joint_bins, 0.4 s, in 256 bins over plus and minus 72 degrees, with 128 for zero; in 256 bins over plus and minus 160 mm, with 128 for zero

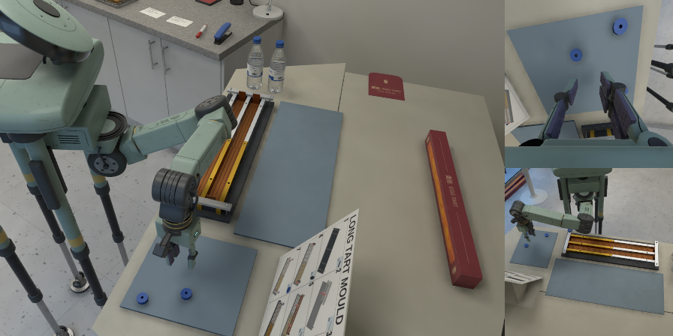R joints -2 116 73 101 61 101 8, 482 -366 102, -1 0 -100, -92 40 1, 38. Torso joints 605. Base. Camera 598 -910 933, 5 72 -69, 100 -1 5

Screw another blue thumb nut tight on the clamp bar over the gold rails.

139 125 139 119 134 123 88 81 128 128 128 128
